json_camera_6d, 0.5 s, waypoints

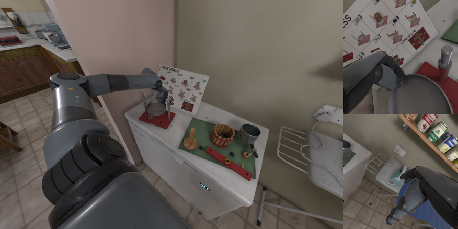R 586 199 123, 0 73 69, 67 -51 54, 96, tips 17 -13 122, 29 106 123, 6 107 125, -18 107 121. L -66 -90 805, -9 81 57, -62 40 -67, 0, tips 17 -42 123, 24 -53 124, 6 -54 124, -13 -47 120. Base. Head 42 43. Camera 594, 0 -73 -69
{"right": {"position": [0.586, 0.199, 0.123], "rotation": [-0.746, -0.457, 0.484, 0.666, -0.512, 0.543], "gripper": 0.096, "thumb": [0.017, -0.013, 0.122], "index": [0.029, 0.106, 0.123], "middle": [0.006, 0.107, 0.125], "ring": [-0.018, 0.107, 0.121]}, "left": {"position": [-0.066, -0.090, 0.805], "rotation": [0.780, 0.417, -0.467, -0.619, 0.404, -0.673], "gripper": 0.000, "thumb": [0.017, -0.042, 0.123], "index": [0.024, -0.053, 0.124], "middle": [0.006, -0.054, 0.124], "ring": [-0.013, -0.047, 0.120]}, "base": [0.000, 0.000, 0.000], "head": [0.728, 0.756]}

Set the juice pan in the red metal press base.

{"right": {"position": [0.586, 0.200, 0.123], "rotation": [-0.746, -0.457, 0.484, 0.666, -0.512, 0.543], "gripper": 0.096, "thumb": [0.017, -0.013, 0.122], "index": [0.029, 0.106, 0.124], "middle": [0.006, 0.107, 0.125], "ring": [-0.018, 0.107, 0.121]}, "left": {"position": [-0.067, -0.074, 0.819], "rotation": [0.781, 0.417, -0.465, -0.618, 0.402, -0.676], "gripper": 0.000, "thumb": [0.024, -0.076, 0.103], "index": [0.022, -0.033, 0.114], "middle": [0.006, -0.042, 0.117], "ring": [-0.013, -0.045, 0.119]}, "base": [0.000, 0.000, 0.000], "head": [0.727, 0.756]}
